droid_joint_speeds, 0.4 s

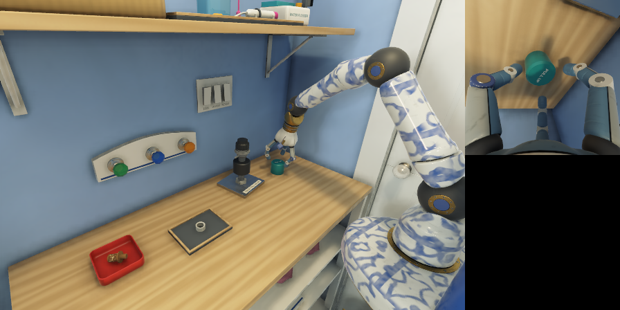R joints -9 32 -10 95 8 39 -6, 612 20 72, 25 1 -97, 97 3 25, 75, tips 0 -45 147, 40 23 147, -40 23 147. Torso joints 503. Camera -77 687 552, 76 -47 -45, -52 -85 2

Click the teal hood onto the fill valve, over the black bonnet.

[0.03, 0.12, 0.03, 0.05, 0.03, -0.16, -0.02, 0.48, 0.000, 0.005, 0.000, -0.004, -0.002, 0.000, 0.004, -0.004, 0.000, 0.000]
